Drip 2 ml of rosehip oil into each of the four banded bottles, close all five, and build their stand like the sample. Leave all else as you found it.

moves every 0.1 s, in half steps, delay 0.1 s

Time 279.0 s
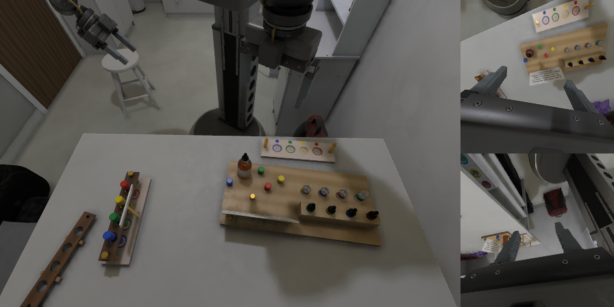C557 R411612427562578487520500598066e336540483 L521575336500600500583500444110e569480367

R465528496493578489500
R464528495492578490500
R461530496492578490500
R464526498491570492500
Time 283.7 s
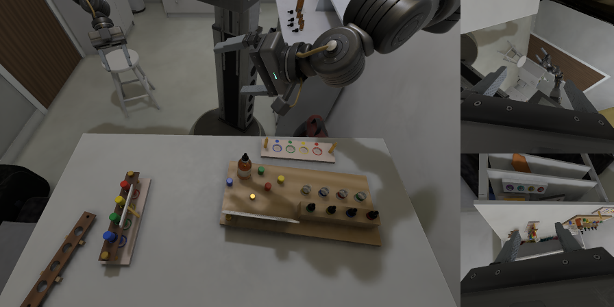C557 R397622425528567432592500538066e335558519 L497576354421540547457410505110e600548368

L373548535463540532500e384562437
L372542543461540531500e378542440
L374538553459544530500e371528447
L380532562456546528500
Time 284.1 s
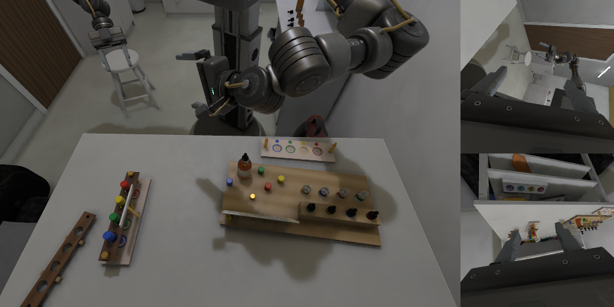C557 R397622426528567432592500538066e335558519 L470587361428536560486409539110e575562353

L385530569454548527500
L395528573454550527500
L404526573453550526500e363474477
L413526574452552523500
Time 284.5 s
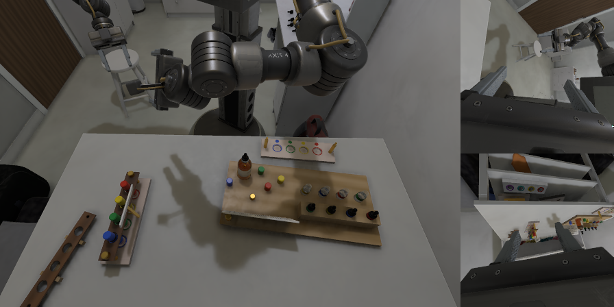C557 R397622426528567432592500538066e335558519 L445594375444544570523427564110e545564345

L425524569452554523500
L435526567453554521500
L445526558454554519500
L452526551454554519500
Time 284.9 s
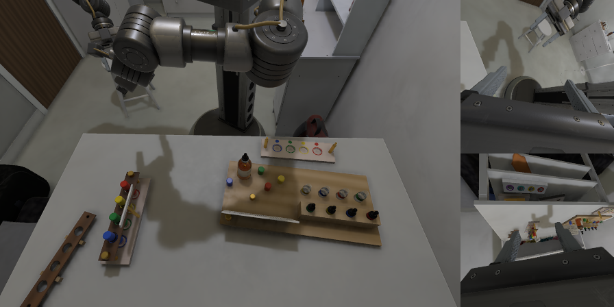C557 R397622426528567432592500538066e335558519 L428599390464561570560458568110e516555344

L459526543453554517500
L466524534455552513500
L470520527458552512500
L475518518461548512500
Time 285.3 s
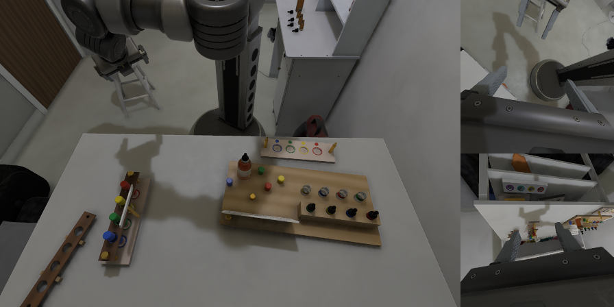C557 R397622426528567432592500538066e335558519 L419605399481580557588487546110e493544351

L480516511460548509500
L482514503462546506500
L482510499465542505500
L483508497469538505500
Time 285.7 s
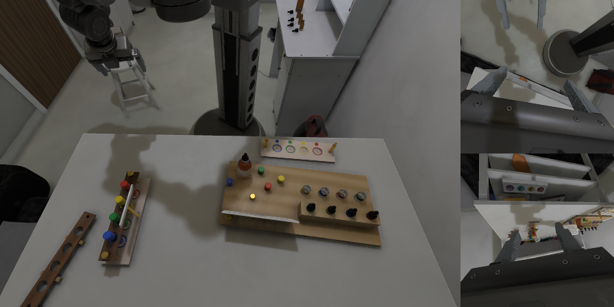C557 R397622426528567432592500538066e335558519 L414609402493593536599502513110e477533360

L485506494470534503500
L489502491474530501500
L489500491477528500500
L491500492479524500500
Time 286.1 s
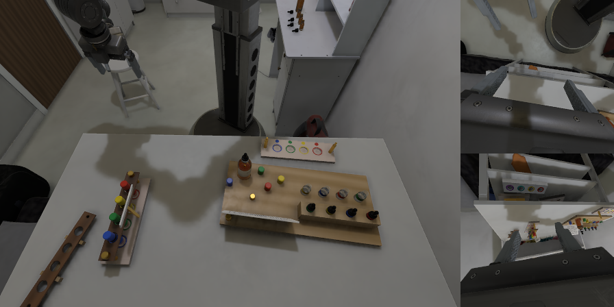C557 R397622426528567432592500538066e335558519 L410610401498599516599505486110e468526369

L491498492482520499500
L493498491487516499500
L495498493490512501500
L498500496493508500500
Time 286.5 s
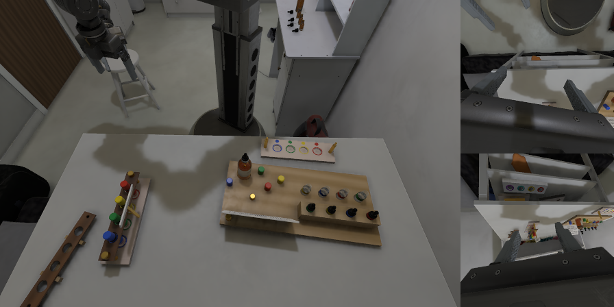C557 R397622426528567432592500538066e335558519 L408610399500600504595501470110e463521376

L500500500496504500500
L500498500
hold
L500500500
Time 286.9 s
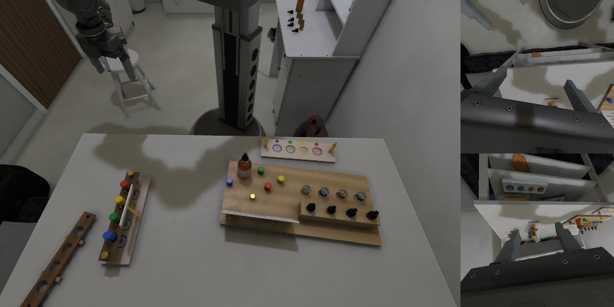C557 R397622426528567432592500538066e335558519 L408610398500600500594500466110e462520377

hold
B500500501
B500500508
B500500519
B500500531
